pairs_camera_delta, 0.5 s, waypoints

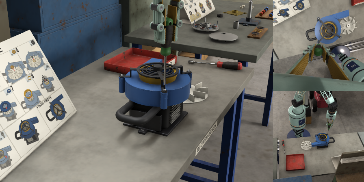R 78 -154 1068, 0 91 40, 78 -25 57, 30. Base. Camera 603, 0 -92 -40

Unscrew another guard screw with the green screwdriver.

position x=+0 y=+1 z=+0 rotation rx=+0.0 ry=-43.6 rz=-19.1 grip=-30 | base forward=+0 left=+0 turn_left=+0.0
